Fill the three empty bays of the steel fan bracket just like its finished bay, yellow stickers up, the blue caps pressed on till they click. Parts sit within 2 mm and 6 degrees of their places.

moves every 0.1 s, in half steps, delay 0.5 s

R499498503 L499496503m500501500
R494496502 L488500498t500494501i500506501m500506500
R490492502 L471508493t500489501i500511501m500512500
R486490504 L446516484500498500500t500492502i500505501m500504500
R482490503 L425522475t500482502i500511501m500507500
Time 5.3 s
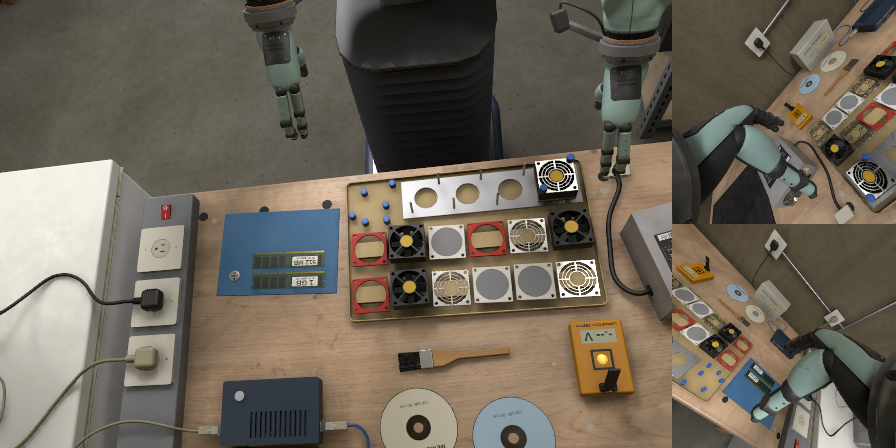C565 R454676373500600500496500400080t513490603i518589604m503590605e385644422 L554694358500600500504500600081t513510603i518411604m503410605e612674422

R479490502 L414528471497498499500t500497500i500503500m500503500
R477488503 L409530469497498499500t500492500i500506500m500504500
R478486505 L408530471498498501500t501481498i500512500m500508500
R478484505 L410530470t500505499i500498500m500501500
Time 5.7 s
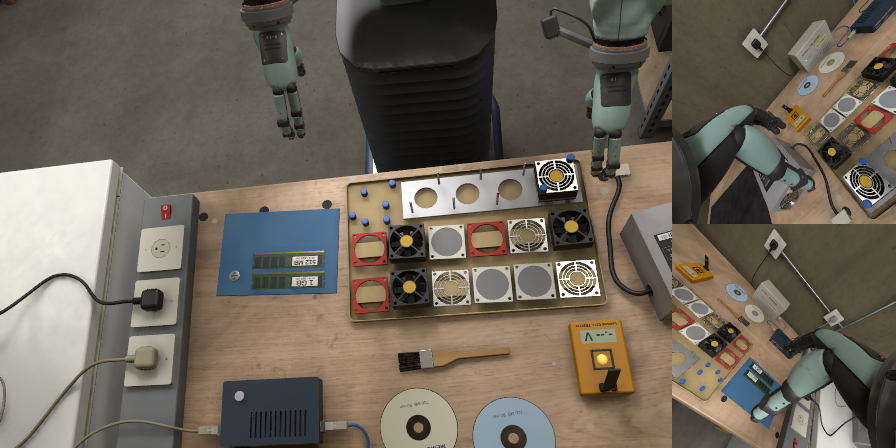C565 R453675373500600500496500400080t513490603i518589604m503590605e384644422 L549696356500600500503500600071t513503605i518419606m504418605e611675419

R476484506 L410528470498498501500t500509499i500495499m500499500e419528451
R476486504 L410530470
R476486504 L410530470498498501500m500498500
R476486504 L412530470
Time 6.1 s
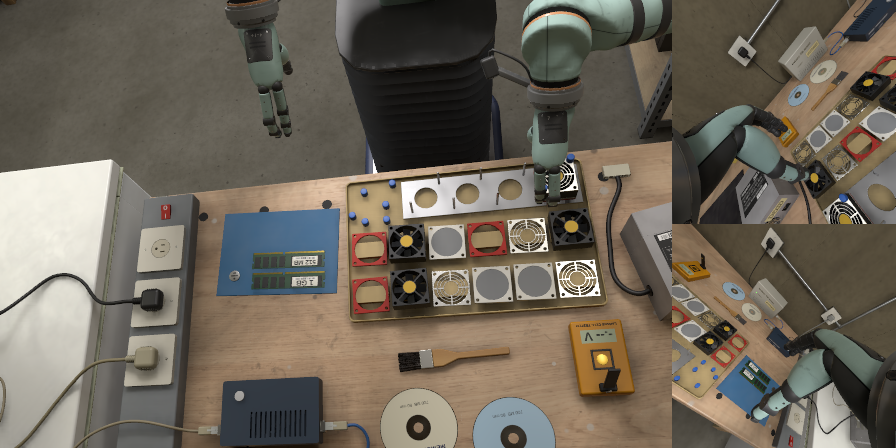C565 R448673373500600500496500400080t513490603i518589604m503590605e382644425 L530703349501600500502500600057t513494606i518425606m504422605e598678405

R476484504 L412530470496498502500
R477484503 L412532470
R477484503 L412530470496498502500
R478484505 L412530470
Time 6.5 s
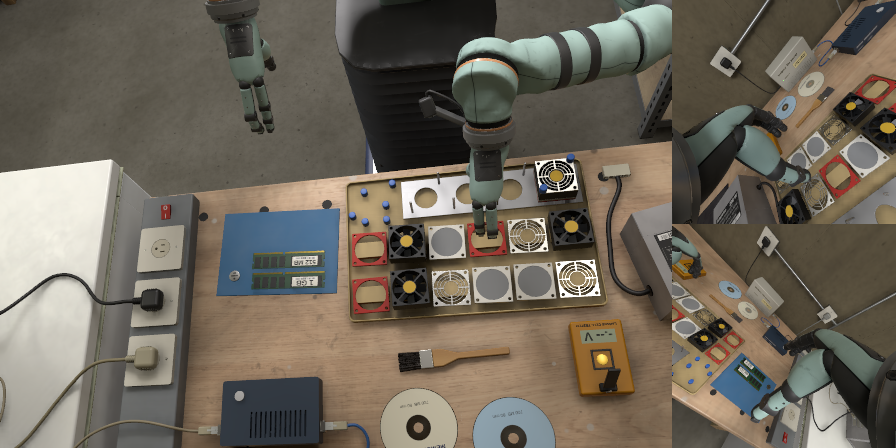C565 R443671373500600500496500400080t513490603i518589604m503590605e379644429 L510710341501600500500500600062t513498605i518423605m504423605e580683394

R480486504 L414536471
R482486503 L419544473496498502500
R484486502 L436558477
R486488504 L454574484
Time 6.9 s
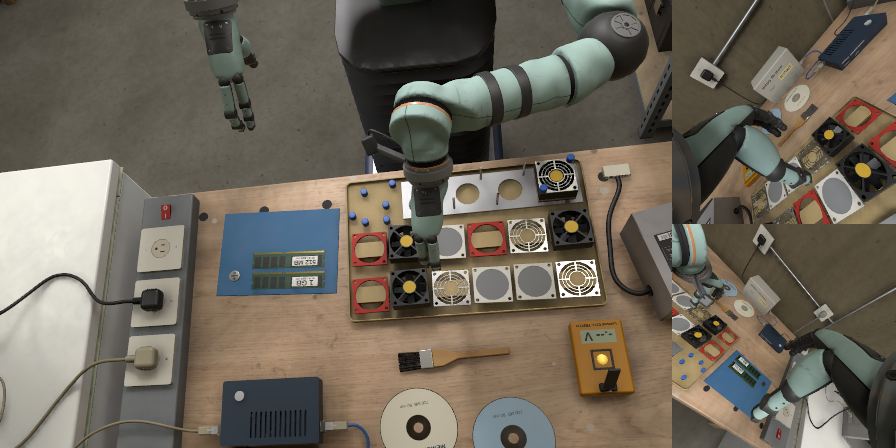C565 R437668373500600500496500400080t513490603i518589604m503590605e376645433 L490717334501600500499500600064t513499605i518422605m504422605e559686389

R488488503 L475574491
R490488502 L492556497
R495492504 L500534500
R500496504 L503512501
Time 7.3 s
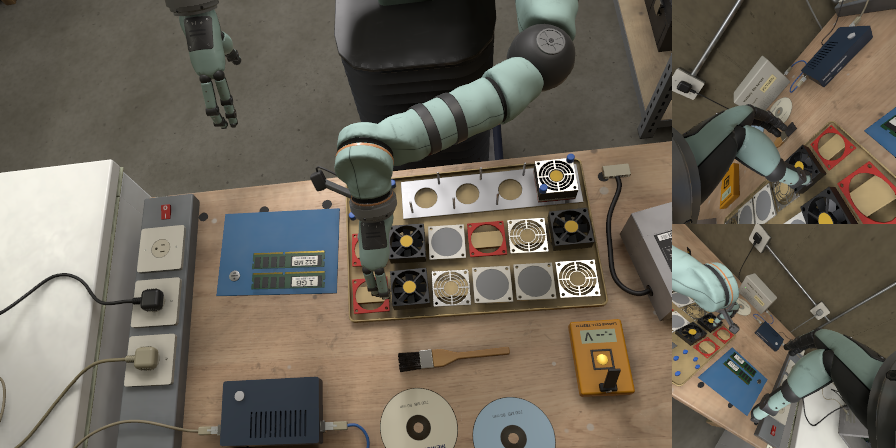C565 R432665374500600500496500400080t513490603i518589604m503590605e374645436 L471727327501600500497500600064t513499605i518422605m504422605e537689389

L503500503
hold
hold
hold
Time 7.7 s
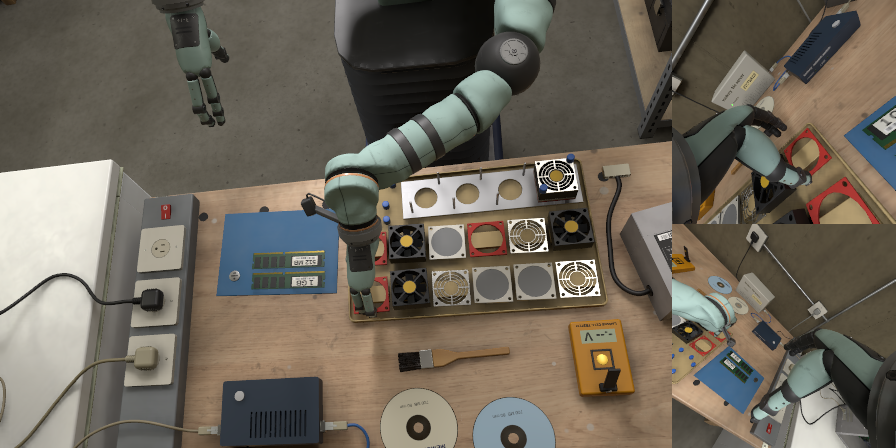C565 R429663374500600500496500400080t513490603i518589604m503590605e373645438 L465742325501600499497501600064t513499605i518422605m504422605e526695393

hold
R506494504 L507494506
hold
hold
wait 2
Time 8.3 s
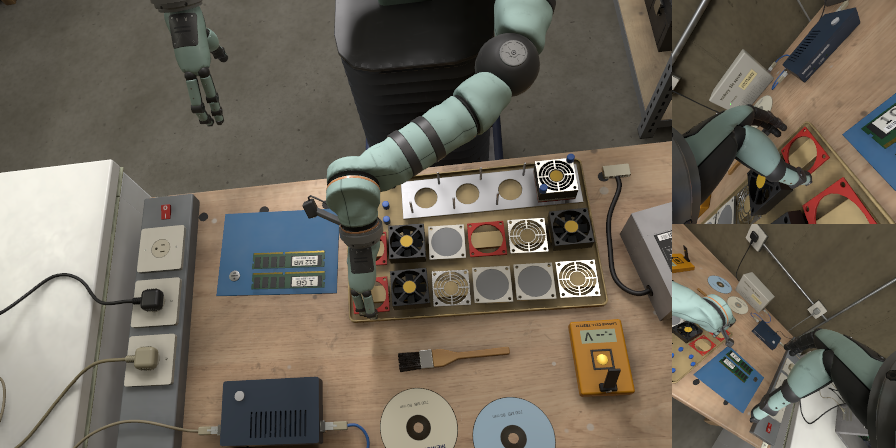C565 R429663374500600500496500400080t513490603i518589604m503590605e373645438 L465743325500600498497502600064t513499605i518422605m504422605e526696393

L501506502
L503516501
L503522501
L503520501
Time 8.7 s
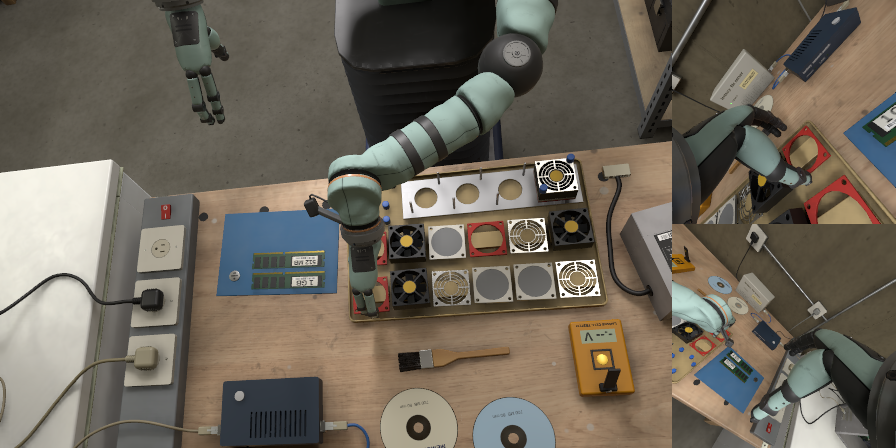C565 R429663374500600500496500400080t513490603i518589604m503590605e373645438 L466742325500600498497502600064t513499605i518422605m504422605e527696393

L503512503
L503504503
L502502506
L502502510
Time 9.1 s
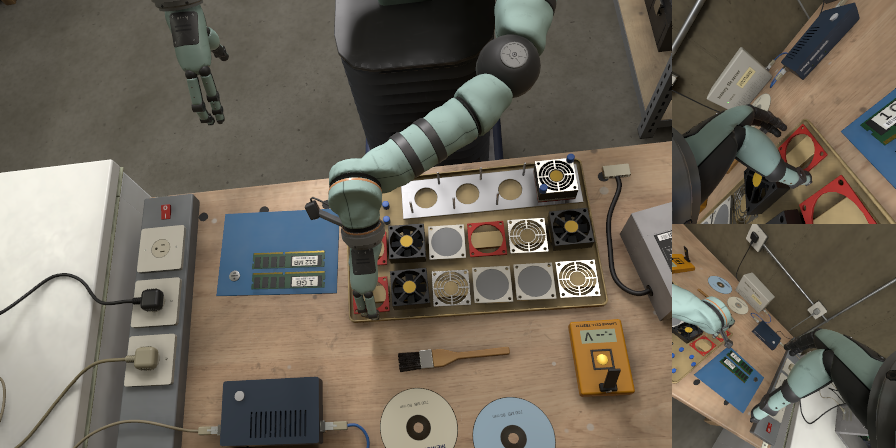C565 R429663374500600500496500400080t513490603i518589604m503590605e373645438 L466745325500600499497501600064t513499605i518422605m504422605e527697393

L502498510
L504496509
L504496505
L503498501
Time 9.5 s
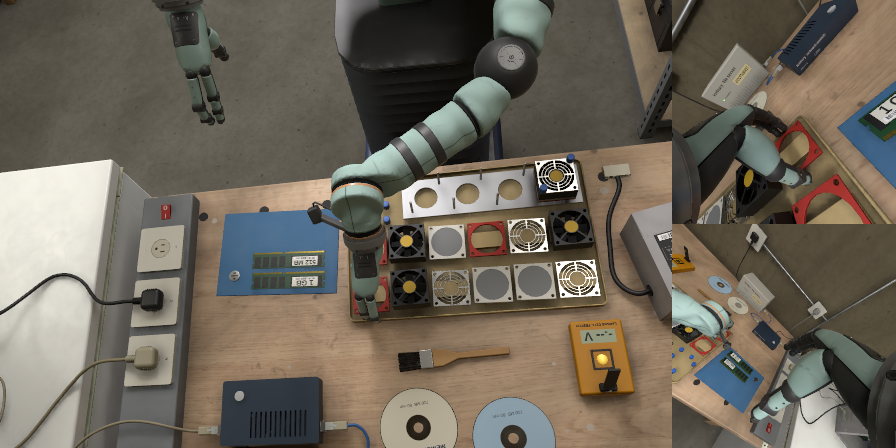C565 R429663374500600500496500400080t513490603i518589604m503590605e373645438 L466748325500600498497502600064t513499605i518422605m504422605e526699394

hold
hold
hold
Lt500496500i500506500m500505500
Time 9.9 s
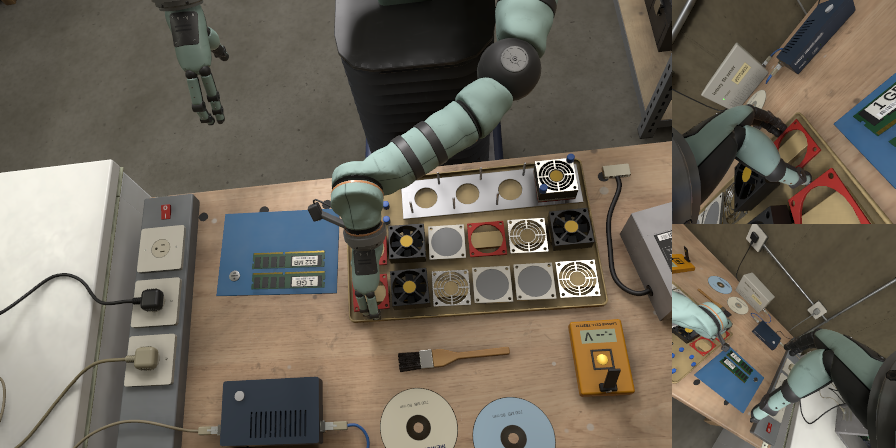C565 R429663374500600500496500400080t513490603i518589604m503590605e373645438 L466749326500600498497502600064t513499605i518422605m504422605e527700393

hold
Lt500496500i500506500m500505500
Lt500499500i500501500m500500499
Lt500497500i500502500m500500499
Lt500496500
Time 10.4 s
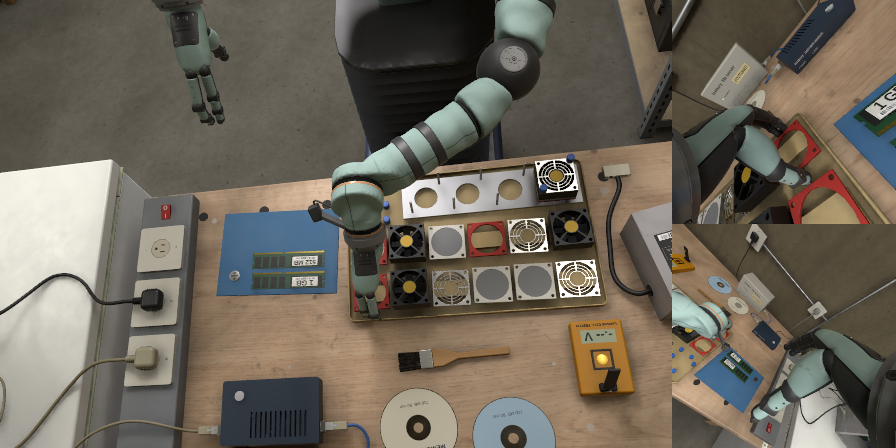C565 R429663374500600500496500400080t513490603i518589604m503590605e373645438 L466749326500600498497502600064t513499605i518422605m504422605e527700393

L502486504i500503500m500501500
L502464504t500496500
L507440506
L513420510e520462485
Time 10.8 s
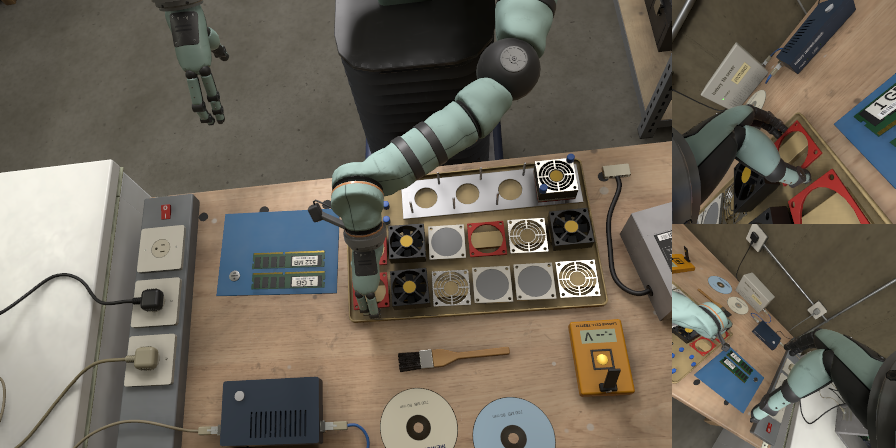C565 R429663374500600500496500400080t513490603i518589604m503590605e373645438 L466749326500600498497502600058t513497605i518427605m504426605e527700393

L532428524
L564462545
L584488556
L590498560
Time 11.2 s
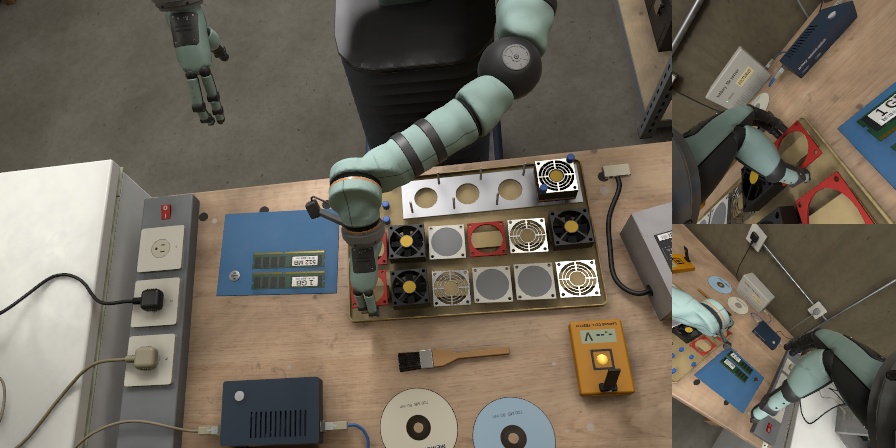C565 R429663374500600500496500400080t513490603i518589604m503590605e373645438 L466744326500600498497502600057t513496604i518427605m504426605e527698393

L591498562
L588498561504500498500
L588498561e594496517
L588500561
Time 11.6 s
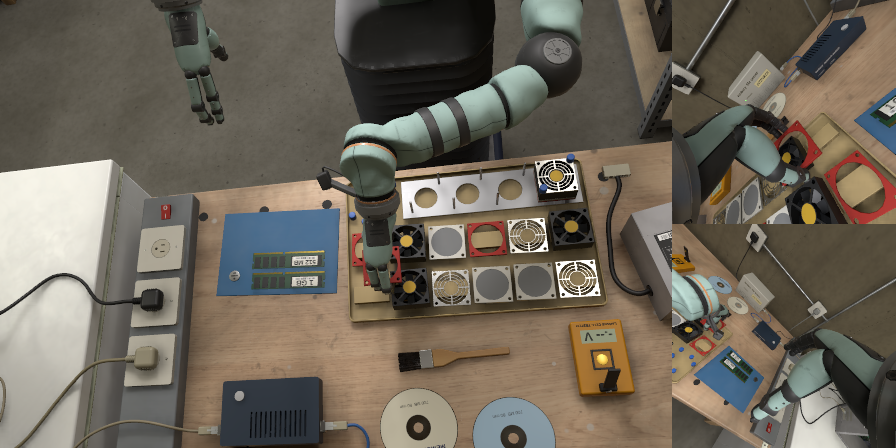C565 R429663374500600500496500400080t513490603i518589604m503590605e373645438 L475733333500600497497503600057t513496604i518427605m504426605e540694389

L588500561
L588498561504502498500
L588498561
L588500561
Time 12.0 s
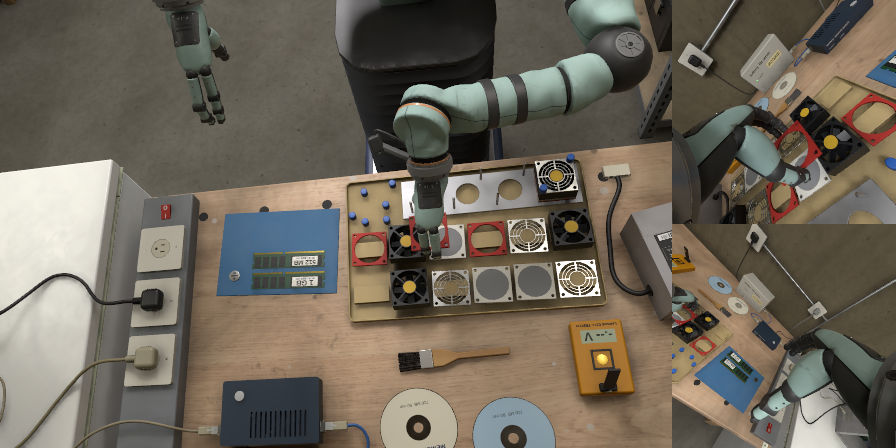C565 R429663374500600500496500400080t513490603i518589604m503590605e373645438 L495733346500600497498503600057t513496604i518427605m504426605e564697391

L571508551
L544520534
L522520517
L507510506
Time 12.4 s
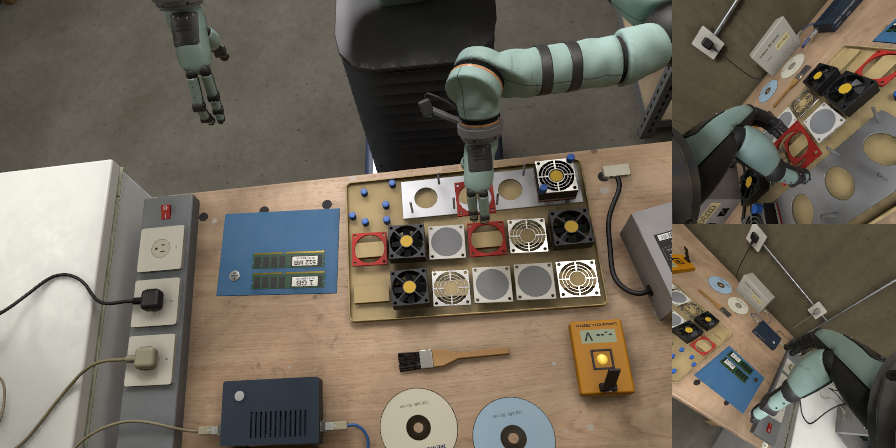C565 R429663374500600500496500400080t513490603i518589604m503590605e373645438 L514733359500600498499502600057t513496604i518427605m504426605e585696398

hold
hold
hold
hold
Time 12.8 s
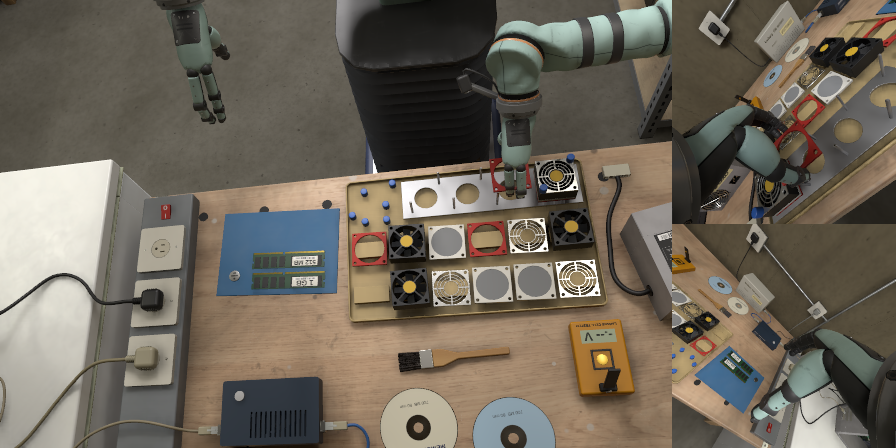C565 R430663374500600500496500400080t513490603i518589604m503590605e373645438 L527736368500600498499502600057t513496604i518427605m504426605e599695408

hold
L498498501
hold
hold
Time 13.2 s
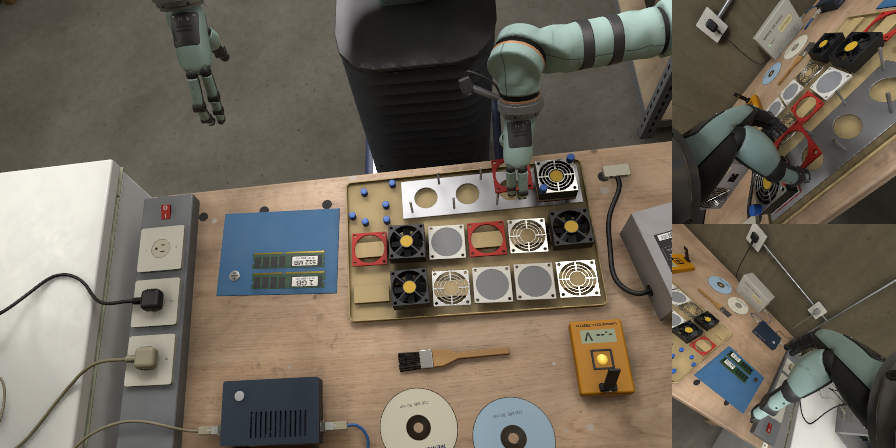C565 R429663374500600500496500400080t513490603i518589604m503590605e373645438 L527737368500600499499501600057t513496604i518427605m504426605e600695408

hold
L503500501499500503500t501491500i500507500m500503500
L503504501497500503500t502483500i499511500m500506500
L501506502t502476498i499516499m500508499
L501510502
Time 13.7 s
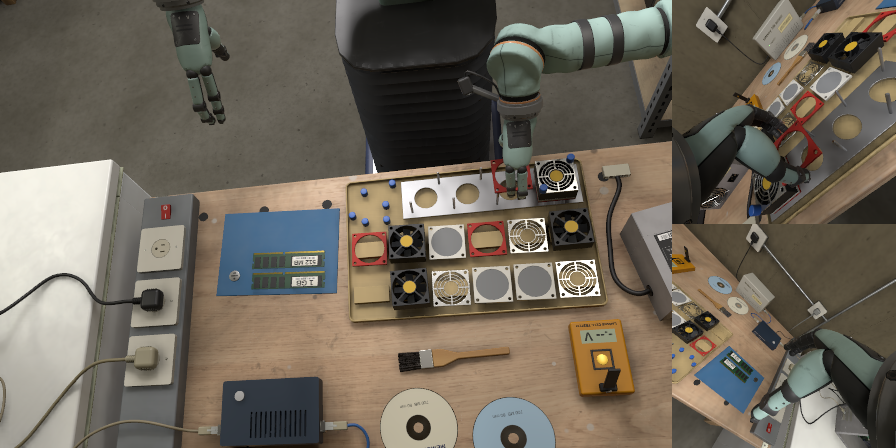C565 R429663374500600500496500400080t513490603i518589604m503590605e373645438 L527737368500600499499501600057t513496604i518427605m504426605e600695408

L501522502i500516498m500508499
L501534502t501477497
L501540502
L501538502
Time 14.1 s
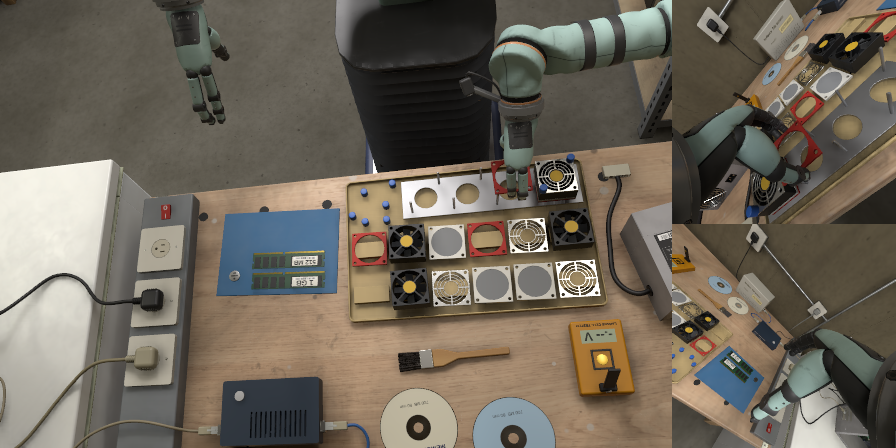C565 R429663374500600500496500400080t513490603i518589604m503590605e373645438 L527738368499600498499502600055t513495605i518428605m504427605e601696409

L501522502
hold
hold
hold
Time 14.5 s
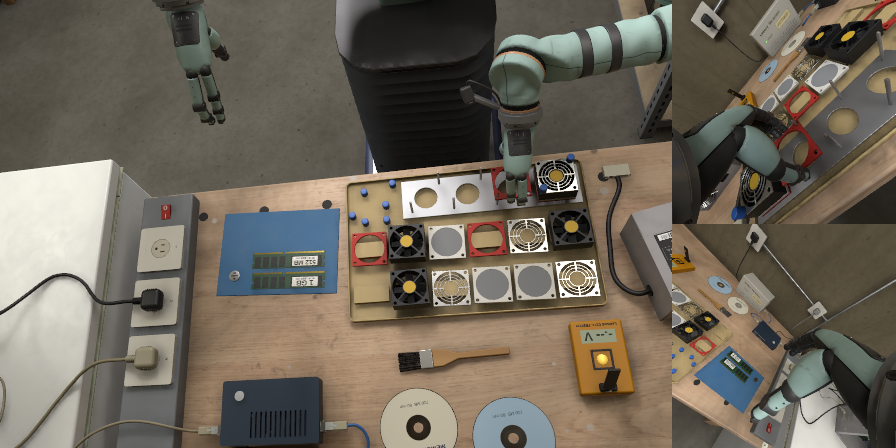C565 R429663374500600500496500400080t513490603i518589604m503590605e373645438 L527744368499600498499502600054t513495605i518428605m503428605e601700410

Lt500488500i500508500m500504500
L501496502t500501500i500501500m500501500
Li500499500m500499500
L500492500t500501500i500498500m500498500
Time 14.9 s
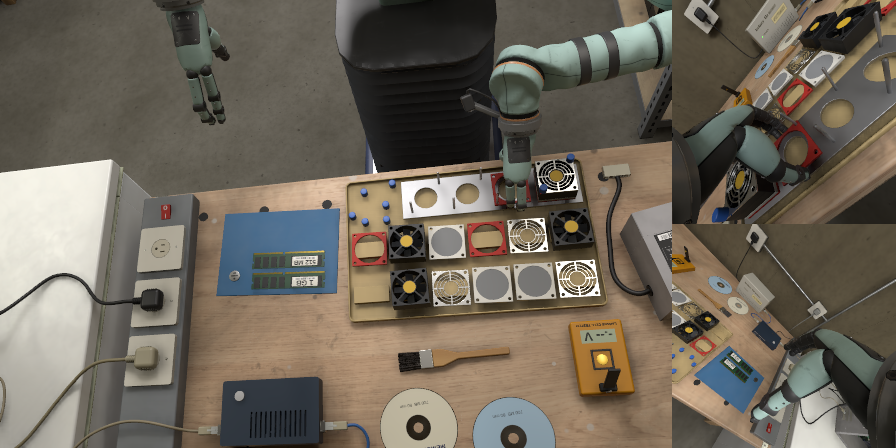C565 R429663374500600500496500400080t513490603i518589604m503590605e373645438 L527748368499600498499502600054t513495604i518428605m503428605e600704411

L501476493t500501500i500498500m500497500
L502464480t500502500i500497500m500497500
L506466448500502500500t500502500i500497500m500497500
L510476416
L511486402500502500500t500499500i500498500
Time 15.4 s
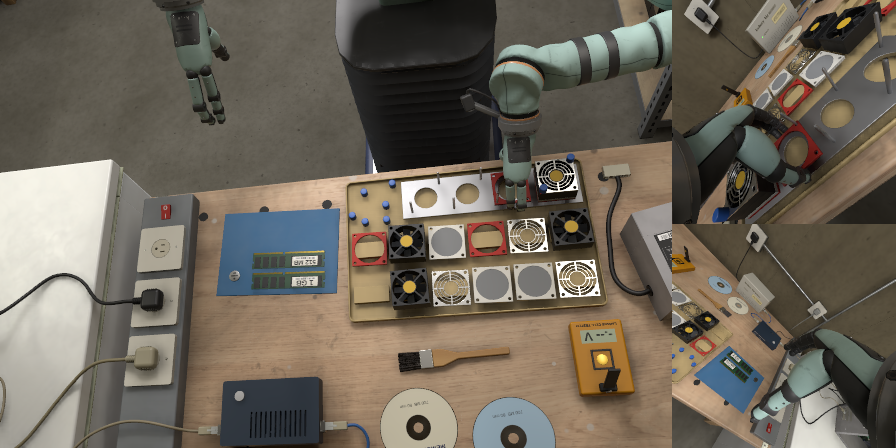C565 R429663374500600500496500400080t513490603i518589604m503590605e373645438 L527748368499600498499502600058t513498604i518427605m503427605e600703411

L510492400m500499500
L512494400499502498500t500498500
L511498407
R500496504 L509502427
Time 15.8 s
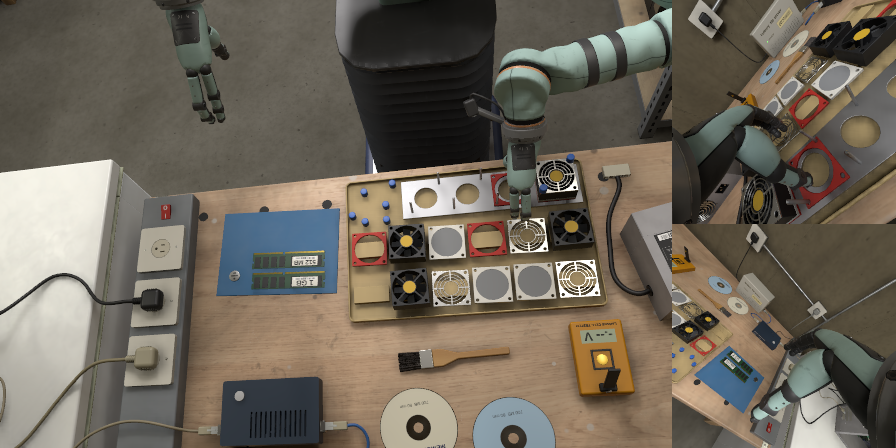C565 R429663374500600500496500400080t513490603i518589604m503590605e373645438 L528742359499600498499502600065t513501604i518424605m503424605e600700409

L507504449
L504502474
hold
hold
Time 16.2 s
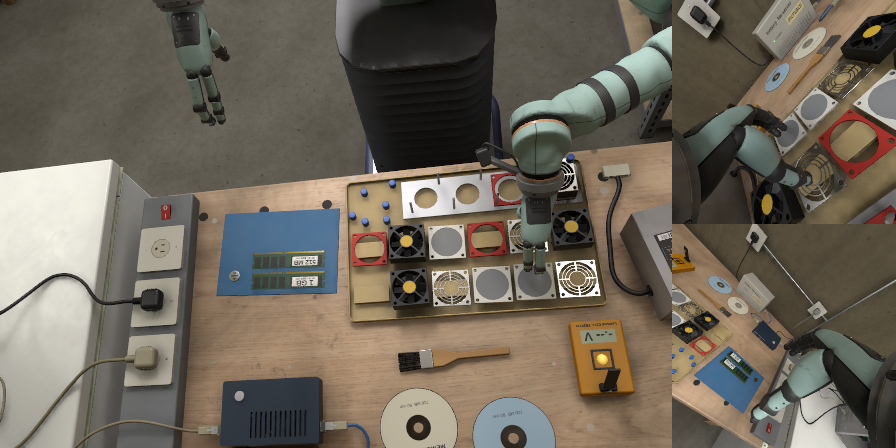C565 R429663374500600500496500400080t513490603i518589604m503590605e373645438 L531741336500600500501500600065t513500604i518423605m503423605e594700404

hold
L500508500
L499518498500502500500
L502522499
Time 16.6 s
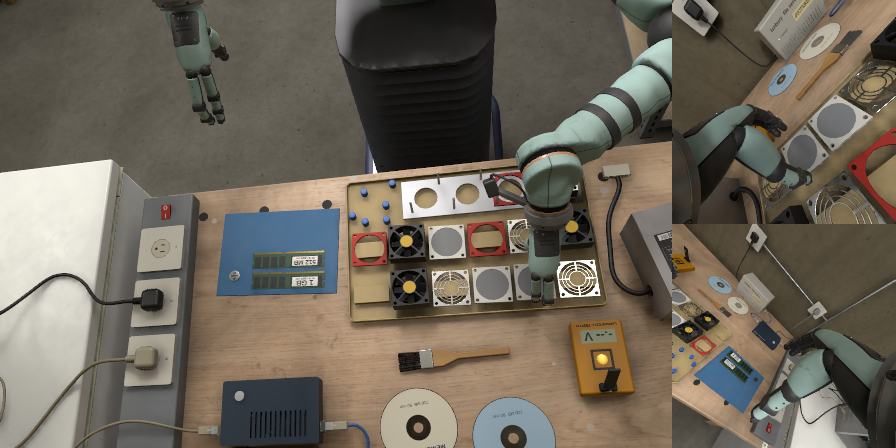C565 R429663374500600500496500400080t513490603i518589604m503590605e373645438 L532743326500600499501501600064t513499604i518423605m503422605e588701401

L503522501
L502512504
L500502504
L500498506
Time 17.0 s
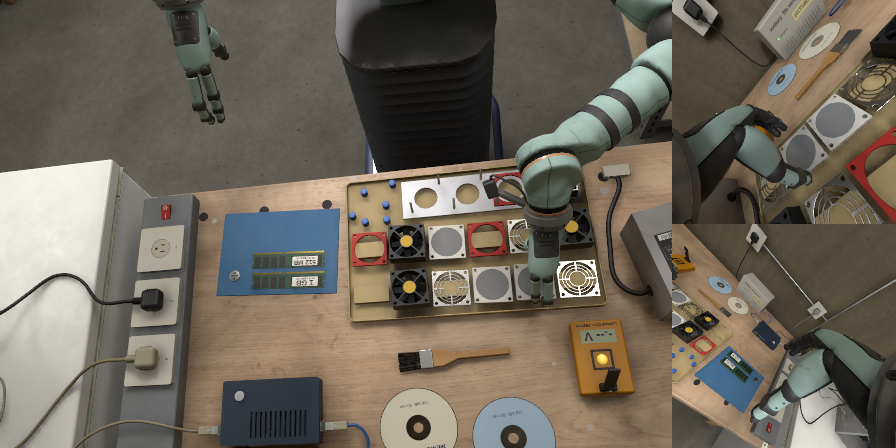C565 R429663374500600500496500400080t513490603i518589604m503590605e373645438 L532744326500600499501501600064t513499604i518423605m503422605e588701401

L499498509
L500500504
L502500499
hold
